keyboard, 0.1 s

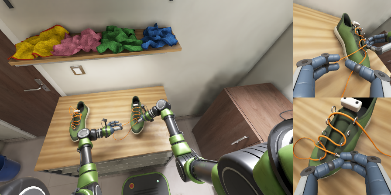R -34 831 425, -40 87 28, 71 10 70, 0, tips 0 -4 127, 12 4 130, -12 3 129. L -192 823 378, 55 50 67, 83 -41 -38, 10, tips 0 15 130, 12 -13 130, -12 -13 131. Base. Camera 1785, 0 80 60, 100 0 0

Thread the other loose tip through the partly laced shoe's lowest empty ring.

R> thumb 0 -2 2 index 0 2 1 middle 0 1 1
